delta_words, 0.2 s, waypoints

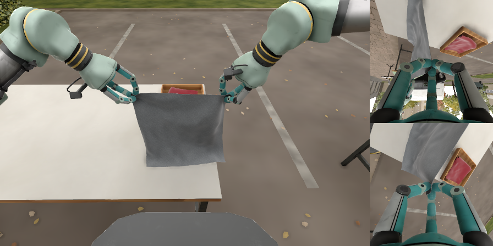R 128 314 427, -34 91 24, 0 -26 97, 0, tips 0 -10 145, 6 5 144, -6 4 144. L -157 311 426, 53 82 22, -73 31 60, 0, tips 0 8 145, 7 -3 145, -8 -3 145. Base. Head 0 45. Camera 1397, 0 71 70, 100 0 0

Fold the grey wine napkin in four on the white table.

R left 4 up 1 away 9 ccw 1 tipright 1 close 1t500507496i492495495m508496495 L left 4 up 7 away 8 tipaway 0t500493496i488505494m512505493 B500500500 E500500
